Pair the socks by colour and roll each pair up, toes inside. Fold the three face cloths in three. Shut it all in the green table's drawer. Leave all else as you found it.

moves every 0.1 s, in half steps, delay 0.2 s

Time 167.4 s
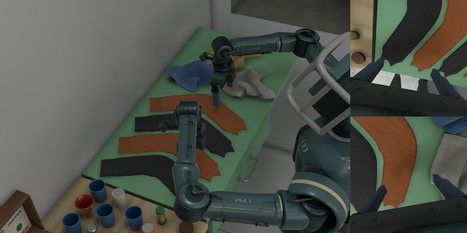C543 R517832633500600500546500589110e591788645 L487821545500600501546500589110e486777470

hold
E495490
E485467
E473440
E467425
E470432
E480456
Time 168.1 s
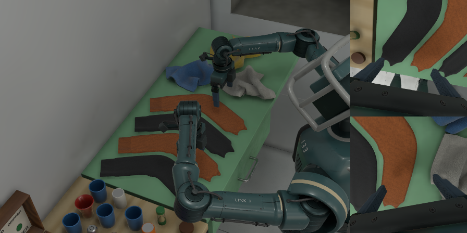C543 R517832633500600500546500589110e591788645 L487821545500600501546500589110e486777470

hold
hold
hold
hold
hold
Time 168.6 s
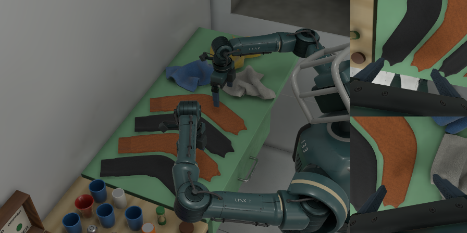C543 R517832633500600500546500589110e591788645 L487821545500600501546500589110e486777470

hold
E504500
E523502
E553505
E587509
E614512
E628513
E627513
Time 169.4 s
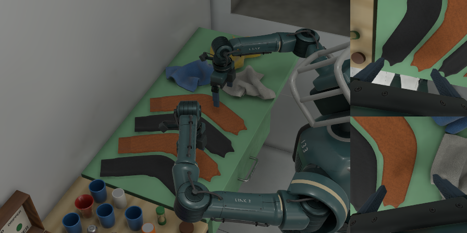C543 R517832633500600500546500589110e591788645 L487821545500600501546500589110e486777470

E609511
E578508
hold
hold
hold
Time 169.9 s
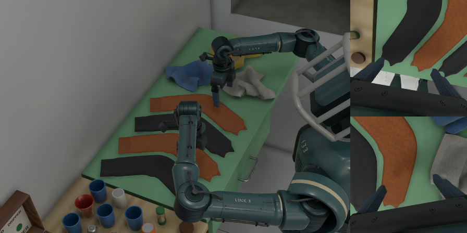C543 R517832633500600500546500589110e591788645 L487821545500600501546500589110e486777470

hold
hold
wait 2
R498500500500500500460 L502500500500502500460
R496500498500498502460 L504500502500504500460
R492500496500498504460 L506502504500508500460
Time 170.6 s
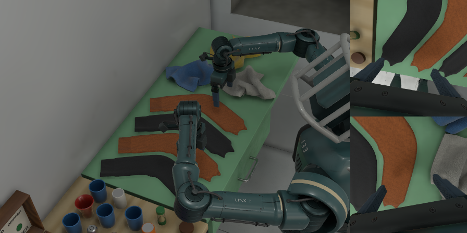C543 R517832633500600500546500589110e591788645 L487821545500600501546500589110e486777470

R490500494502498504460 L510502506500514500460
R486498491502496504460 L514502507500520500500
R482498489502494506500 L516502509500524500500
R476498489502494508500 L520502511500528500500
R471498487502494510500 L525502513500532500500
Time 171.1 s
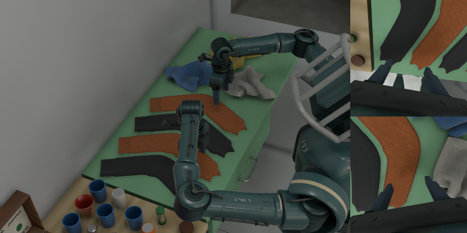C543 R514832631497600501544501590070e589788645 L489821546500600501556500583071e486777472

R471498485502492510500 L527504515500534500500
R469498483502490512500 L527504515500536500500
R467498483502492512500 L527504515500538500500
R467496483502492512500 L529504515500538500500
R469496483502492510500 L529504515500538498500e503496520
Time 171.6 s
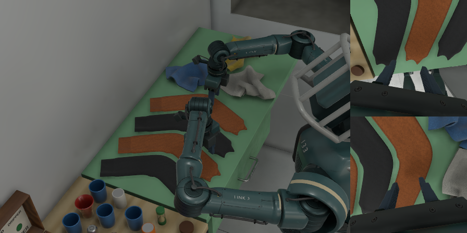C543 R507831628487599503537502593048e586788644 L496822550500600501578500562058e486778476

R469496485502492510500 L527502515500538498500
R467496483502490512500 L529502515500538500500
R467496483502492512500 L529504515500538500500
R469498483502492512500 L529504515500538500500
R469498483502492512500 L527504515500538500500
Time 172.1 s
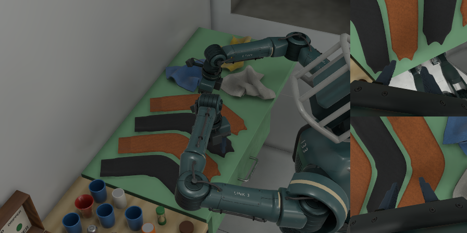C543 R498830623477597504529503596048e582789642 L503823554500600500595500530058e487778481

R469496483502490512500 L529504515500538500500
R467496483502490512500 L529504515500538500500
R467496483502492512500 L529504515500538500500
R467496483502492512500 L527504515500538500500
R469496483502492510500 L529502515500538498500
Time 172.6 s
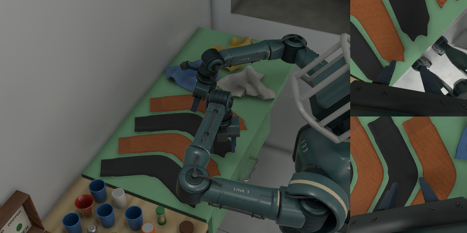C543 R489829619466594503521504598048e578789640 L511824558500600500600500494058e488779488

R469496483502492510500 L529502517500538498500
R469496483504492512500 L529504517502536500500e507496522
R469496483504492512500 L529504515502536500500
R467496483502492512500 L529504513500538500500
R467496483502492512500 L527504515500538500500
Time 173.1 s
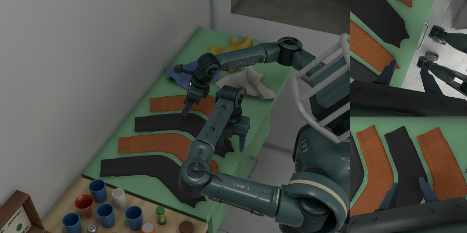C543 R481828614456590503513503599048e574790638 L519825562500600500591500459058e489780494

R471496483502492510500 L525502515500536500500
R473496485502492510500 L525502513500534500500
R475498487502492510500 L520504511500528500500
R480498489502494508500 L518504509500524500500
R484498491500496506500 L514502507500520500500
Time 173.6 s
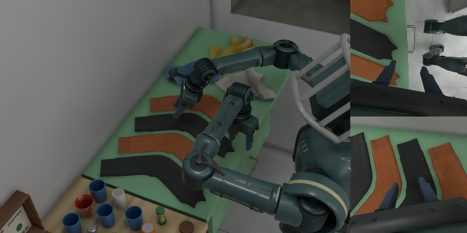C543 R472827609447585502505501600048e571791635 L526826566500600500571500429058e491781501

R488498492500498504500 L512500508500516500500
R492498494500498504500 L508500506500510500500
R496500496 L504500502500506500500
R498500500
hold
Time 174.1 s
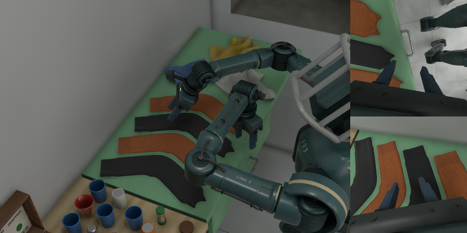C543 R468826607443582500501500600048e569792634 L530826568500600500558500418058e493782504

hold
hold
E491501
E468503
E438507
E416510
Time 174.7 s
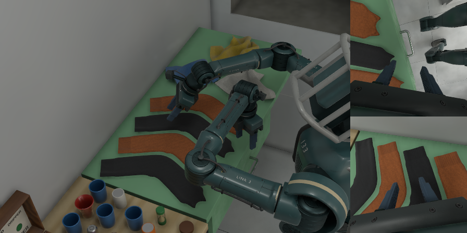C543 R468826607442582500501500600048e569792634 L530826568500600500557500418058e493782504

E414510
E435508
hold
hold
hold
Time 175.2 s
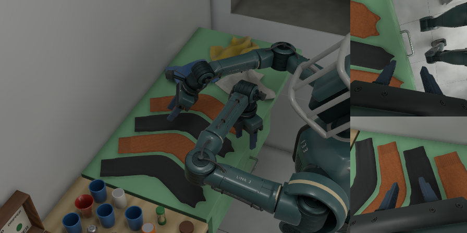C543 R468826607442582500501500600048e569792634 L530826568500600500557500418058e493782504

hold
hold
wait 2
B505500500
B518500500
B534500500
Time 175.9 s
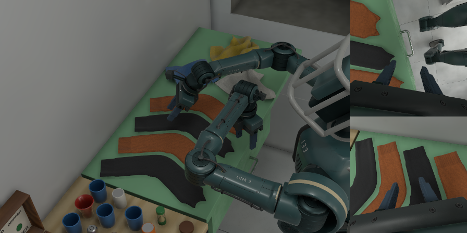C543 R468826607442582500501500600048e569792634 L530826568500600500557500418058e493782504

B545500500
B547500500
B540500500
B526500500
hold
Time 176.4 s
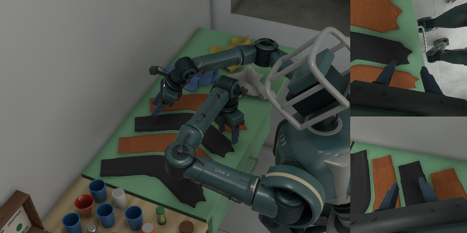C543 R452827616442582500501500600048e553792642 L514826577500600500557500418058e477782513

hold
hold
hold
hold
hold
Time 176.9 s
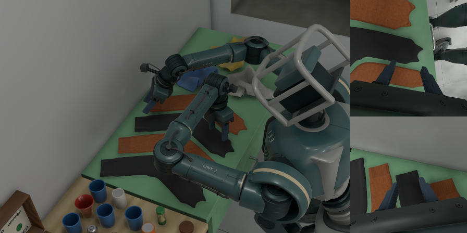C543 R446826618442582500501500600048e547792645 L509826579500600500557500418058e471782516

R489508497 L507510501
R479518495 L513524502
R477530494 L513536502
R479538495 L512544501
R487544496 L507548501
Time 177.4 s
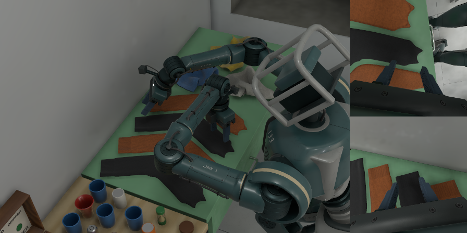C543 R444828618443582500501500600048e545793644 L510829580500600500557500418058e471783516

R492546497 L502548499
R498540501 L500540500
R500532500 L500532500
R501516502 L500516500
L500504500
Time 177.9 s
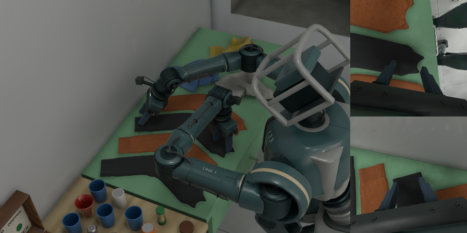C543 R440840617442582500501500600048e543798642 L512841580500600500557500418058e471790517

R500500500
L500500500
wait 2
R500504500 L500504500
R500510500 L500510500
R500512500 L500512500
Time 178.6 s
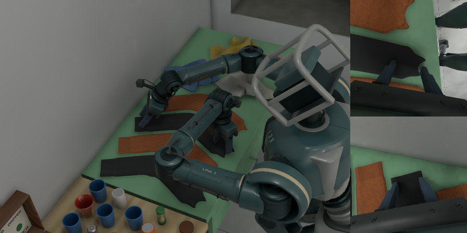C543 R440842617442582500501500600048e543799642 L512843580500600500557500418058e471791517

R500510500 L500510500
R500506500 L500506500
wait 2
R501504502502500499497 L500504500500500500497
L500506500
R500504500499500498497 L499506498499500498497
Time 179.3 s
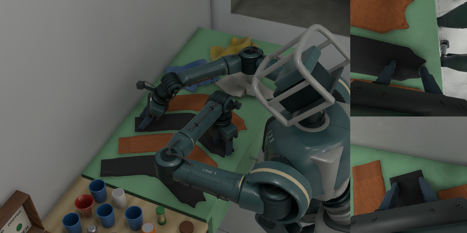C543 R440844617442582500501500600048e543800642 L512845580500600500557500418058e471792517

R500504500499500498497 L499506498499500498497
hold
R500504500500500500497 L501506497497500499497
hold
R499504503500500500497 L502506499497500499497
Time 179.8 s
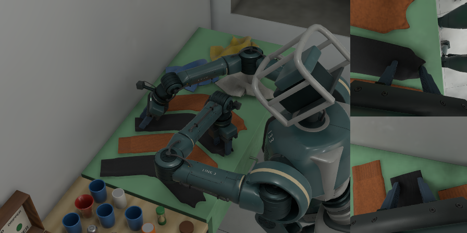C543 R440844617443582500501500600043e543800642 L511845580499600501557501418052e471792517

hold
R501504502499500498497 L501506497497500499497
hold
R500504500502500499497 L501506497499500498497
hold
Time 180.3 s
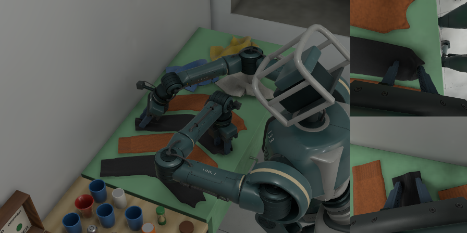C543 R440844617442582500501500600034e543800642 L511845580499600501557501418044e471792517

R500504500500500500497 L502506499497500499497
hold
R499504503499500498497 L503506496497500499497
hold
R500504500500500500497 L501506497498502496497
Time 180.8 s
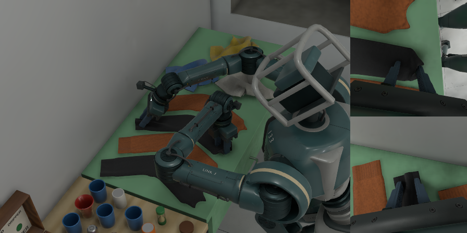C543 R440844617442581500501500600028e543800642 L511845580499600501557501418039e471792517

hold
R500504500502500499497 L502506499497500499497
hold
R500504500499500498497 L501506497497500499497
L501506497499500498500
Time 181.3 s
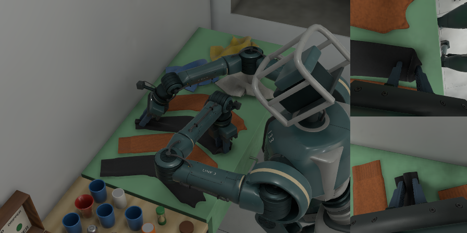C543 R440844617442582501501500600020e543800642 L511845580499600501557501418031e471792517

R499504503500500500497 L501506497499500498497
hold
R501504502500500500497 L502506499497500499497
hold
R500504500499500498497 L501506497497500499497
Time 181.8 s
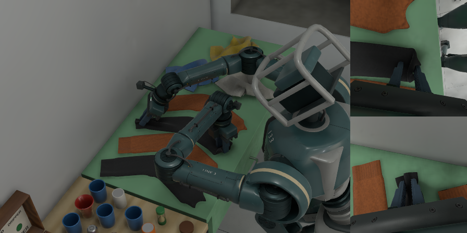C543 R440844617442582500501500600015e543800642 L511845580499600501557501418026e471792517

R498504501499500498494 L501506497499500498490
L501504497499500498490
L502504499499500498493
R501502502 L502504499497502499494
hold
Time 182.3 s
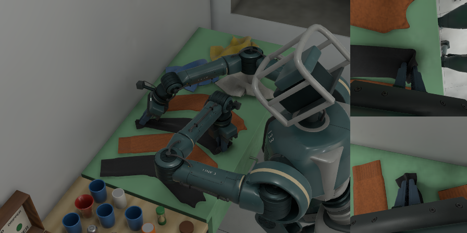C543 R440844617442582500501501600004e543800642 L511845580500600501557501418012e471792517

hold
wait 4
R498498501 L502500499
R499494503 L503494501
R500484504 L502486504500500500500
R503474505 L501476506
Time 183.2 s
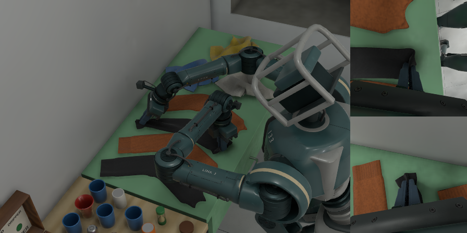C543 R440844617443582500501500600004e543800642 L512845580500600500556500417004e471792517

R502464504 L501466506
R502458504 L501458506e505468504
R502450504 L500450504e504468503
R501448502 L499446503e503474501
R499444498 L498444501e504470500
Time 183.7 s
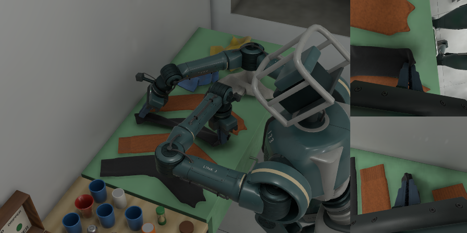C543 R441835619443582500501500600004e544796643 L512836581500600500556500417004e472787518

R498442496 L496444500
R496438493 L493440495
R494436488 L489438492
R492442484 L486442487e500458482
R489450483 L485450483e501448475
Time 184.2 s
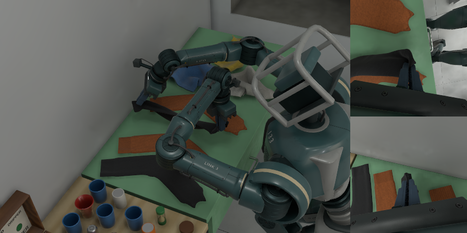C543 R441819618443582500500500600004e542789641 L511820581500600500556500417004e473779518

R488466481 L485466481e498464474
R488482477 L484480479
R486490473 L482488473
R482492466 L482492469
R480494461 L478494462
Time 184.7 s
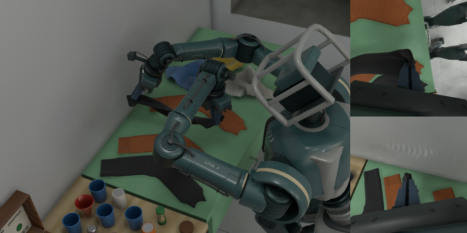C543 R438808612443582500500500600004e538783637 L506810576500600500556500417004e472770512

R478494457 L475494457e488486447
R474494450 L472496451e491478439
R472496447 L471496449e490488438
R472498447 L471498448
R473498449 L471498449
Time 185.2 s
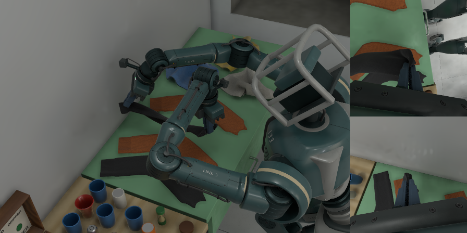C543 R431807600443582500500500600004e532780628 L500808564500600500556501417004e469768499

R477498456 L476498458
R482500466 L481500467
R489500479 L488500477
R493500486501500502500 L493500486
hold
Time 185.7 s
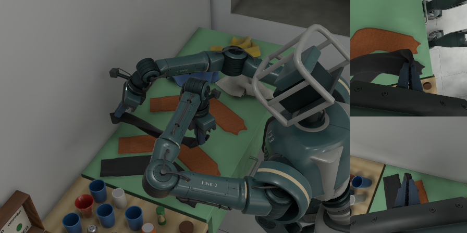C543 R425807589443582500500500600004e525779616 L493808553500600500556500417004e466770486

L499500498
R498500501
hold
hold
hold
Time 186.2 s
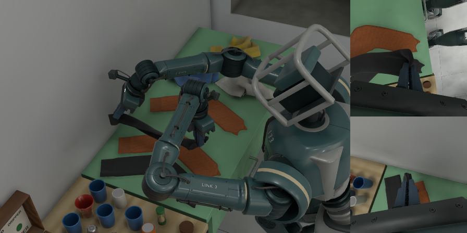C543 R424807587442582500501500600004e524779614 L493808551500600500556500417004e466770484

hold
hold
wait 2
R500504500 L500504500
R499508498 L498508501
R497514495 L497516499
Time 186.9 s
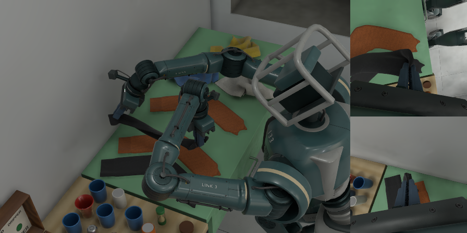C543 R424807587442582500500500600004e524779614 L493808551500600500556500417004e466770484

R498520492 L495522496
R494528489 L495528494
R494534488 L494532492
R492536484 L493536490
R491536482 L492536488
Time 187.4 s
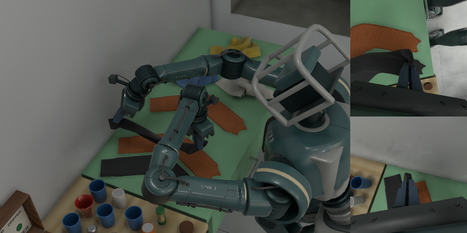C543 R424811586442582500501500600004e524781614 L492813551500600500556500417004e465773482

R490534480 L490534485
R489530479499500503500 L487530484e499512476
R487530475500500504500 L486530478
R486530473500500504500 L485530476
R486528473500500504500 L484528474
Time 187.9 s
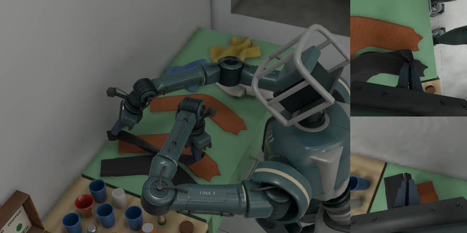C543 R421821581442581500501500600004e522786610 L489822547500600500556500417004e464778478

R488530472500500504500 L485528476
R487530475500500504500 L488530477
R488530477500500504500 L489532479
R489532479500500504500 L489532479
R488532477500500504500 L489532479
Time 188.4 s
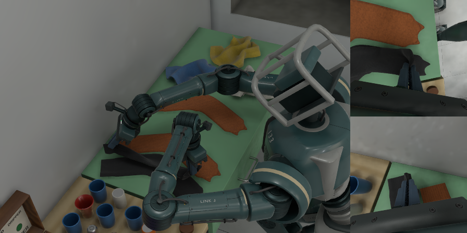C543 R417829574438579500501500600004e519790605 L485830541500600500556500417004e465783469

R489532479500500504500 L488532481
R491532482 L490532485
R493526486499500503500 L494526488
R495520487500500504500 L496520488
R496514493 L496514493
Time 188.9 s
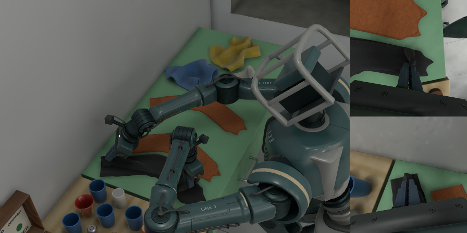C543 R414838568436577500501500600004e518795599 L482839536500600500556500417004e466788463

R498510496 L497510495
R499504498
hold
hold
R500500500500500500540 L501500497500500500540
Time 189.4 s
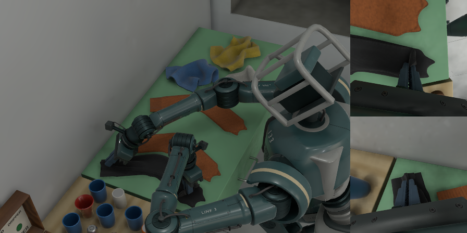C543 R413841566434575500501500600004e518797597 L481843534500600500556500417004e466790460

R500500500500500500540 L505500493500500500540
R500502500500500500540 L508500489500500500540
R500502500500500500532 L510502488500500500540
L511502486500500500537
L511502486
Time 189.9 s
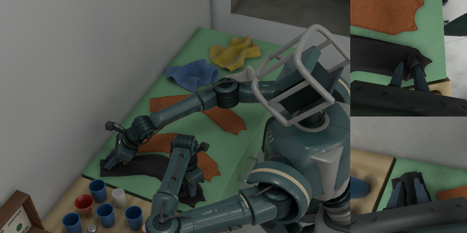C543 R413841566434575500501500600031e518797597 L482843532499600500556500417028e467790459

R500502500 L510500488
L507500492
hold
hold
hold
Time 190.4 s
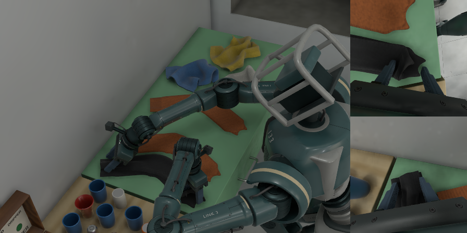C543 R413842566434575500501500600050e518797597 L484843529499600500556500417060e468791456

R502478499 L500480500e501484502
R504456500 L500460500e501476502
R507444505501500497500 L502448504e500474504
R510444515499500494500 L506444511e498470513
R519450533500500491500 L514448527
R527460551501500488500 L522456543
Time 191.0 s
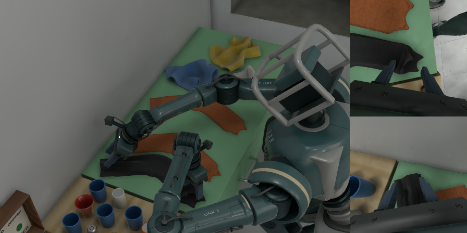C543 R414834566435576501501500600050e518793598 L485836529499600500556500417060e468787456

R527476556501500488500 L522470547
R523486549500500491500 L519482542
R515494528499500494500 L513492525
hold
hold
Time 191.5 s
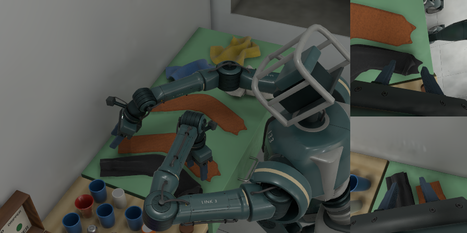C543 R420825578442581501501500600050e521787608 L490826539500600500556500417060e465780469

hold
R504500507500500500492 L505500506500500500488
R508500516 L510500515
R515502533 L517500532
R523502544 L524500546
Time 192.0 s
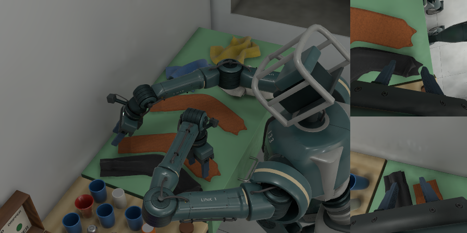C543 R421824580443582500500500600050e521787610 L491825540500600500556500417058e465780471

R530500559 L531502560
R536500569 L539502570
R539500575 L541500575e508482586
R539500575 L541500575
R539500575 L541500574
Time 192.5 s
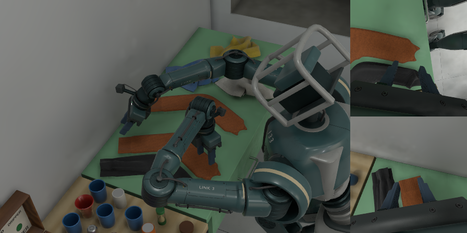C543 R428825593443582500501500600042e528788624 L498825554500600500556500417048e464778488

R539500575e546512555 L541500575
R538500573 L541500575
R539502575 L540502576
R541506580 L541506580
R542510584 L546512584
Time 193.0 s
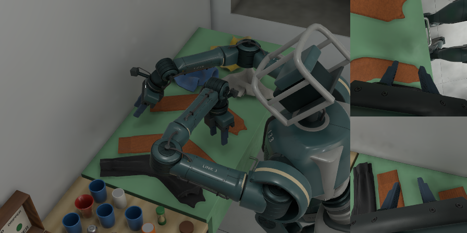C543 R439824614442582500500500600042e541790640 L510825575500600500556500417048e471775512

R542518584 L546520584
R540528581 L541528580e552510570
R531536565 L533536564
R521538545 L524540546
R513546525 L515546528
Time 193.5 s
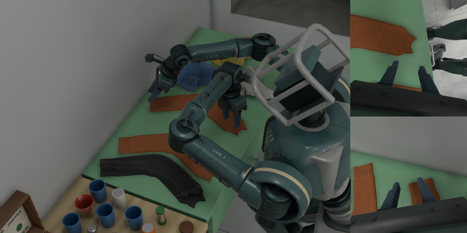C543 R451828636443582500500500600042e555793651 L522830597500600499557499418048e484777533

R507550514 L508550516
R503540505 L503540505
R498524501 L501524502
L500512500
R500504500
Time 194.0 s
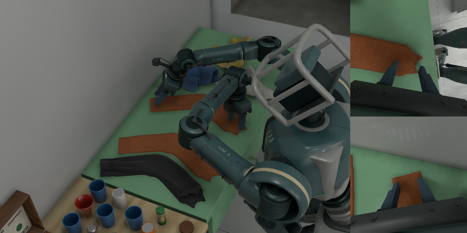C543 R454840643443582500500500600042e560799653 L526842605500600500557500418048e489784540

hold
hold
R500506500 L500506500
R500510500 L500510500
R500514500 L500514500
R500512500 L500512500
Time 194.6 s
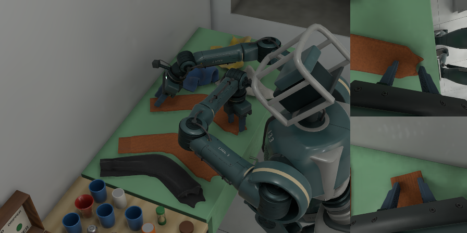C543 R454842643442582500500500600042e560799653 L526844605500600500556500417048e489785540

R500508500 L500508500
hold
hold
hold
hold
hold
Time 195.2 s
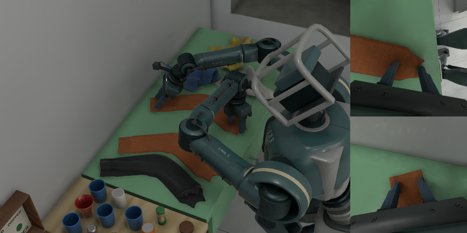C543 R454844643442582500501500600042e560800653 L526845605499600501557501418048e489786540

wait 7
R500504500500500500497 L500506500499500498497
hold
R500504500499500498497 L502506499497500499497
hold
R500504500500500500497 L501506497497500499497
hold
